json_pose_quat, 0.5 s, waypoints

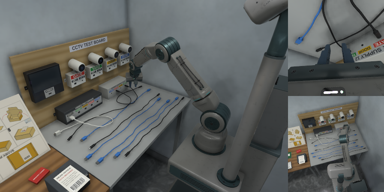R 696 -187 75, 34 -28 -90, 65 76 0, 28. Base. Camera -84 785 717, 49 -71 -51, -81 -59 3
{"arm": {"position": [0.696, -0.187, 0.075], "rotation": [0.212, 0.340, 0.913, -0.077], "gripper": 0.028}, "base": [0.000, 0.000, 0.000]}

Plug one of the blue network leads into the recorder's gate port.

{"arm": {"position": [0.659, -0.251, 0.076], "rotation": [0.168, 0.586, 0.783, -0.122]}, "base": [0.000, 0.000, 0.001]}
